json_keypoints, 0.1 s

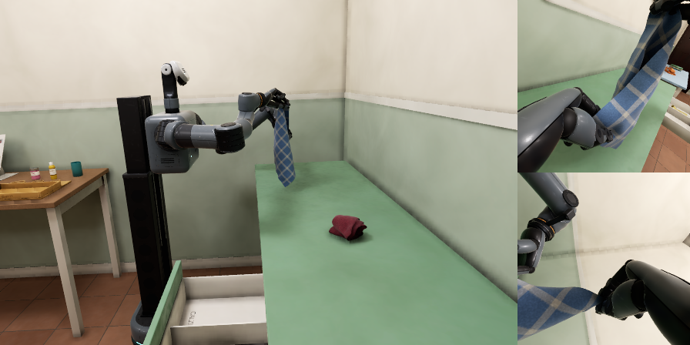R 558 82 1216, 89 18 -42, 12 80 58, 0, tips 16 41 124, 24 53 126, 6 46 124, -14 43 56. L 526 179 1023, -40 -65 -65, -88 48 6, 0, tips 17 -40 124, 24 -53 126, 6 -50 126, -14 -43 56. Base. Camera 438 -1534 1338, -1 97 -26, 100 0 -4
{"right": {"points": [451.8, 60.0, 1267.0, 557.2, 73.6, 1210.4, 559.5, 89.7, 1222.1], "thumb": [16.1, 41.3, 124.5], "index": [24.0, 52.8, 125.6], "middle": [5.6, 46.4, 124.3], "ring": [-13.6, 43.1, 56.5]}, "left": {"points": [573.7, 256.3, 1100.9, 517.4, 183.4, 1023.3, 534.9, 173.8, 1022.2], "thumb": [17.0, -39.9, 124.4], "index": [24.0, -52.9, 125.5], "middle": [5.6, -50.3, 126.0], "ring": [-13.6, -42.7, 56.0]}, "base": [0.0, 0.0, 0.000]}

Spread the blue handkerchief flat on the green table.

{"right": {"points": [448.3, 59.3, 1275.4, 546.8, 62.2, 1206.2, 552.2, 77.9, 1217.5], "thumb": [19.3, 65.8, 114.5], "index": [23.0, 38.0, 119.7], "middle": [5.6, 36.7, 118.9], "ring": [-13.5, 42.8, 56.4]}, "left": {"points": [560.2, 263.6, 1125.1, 510.7, 197.5, 1037.5, 529.1, 188.7, 1036.1], "thumb": [19.5, -64.6, 114.2], "index": [22.9, -38.5, 119.6], "middle": [5.6, -37.1, 118.5], "ring": [-13.5, -42.8, 56.0]}}
